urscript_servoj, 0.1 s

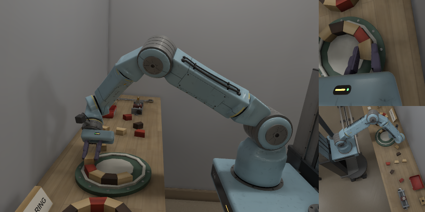R joints -4 57 -30 88 40 102 0, 622 4 909, 0 77 -64, 100 0 0, 27. Torso joints 537. Camera 426 729 1315, -3 -96 -29, -100 1 8
servoj([-0.0680, 0.9987, -0.5266, 1.5395, 0.7059, 1.7767, 0.0045])
rq_move(160)
set_torso([0.537])

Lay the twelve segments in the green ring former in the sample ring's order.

servoj([-0.0678, 1.0158, -0.5211, 1.5423, 0.7218, 1.7623, -0.0045])
rq_move(191)
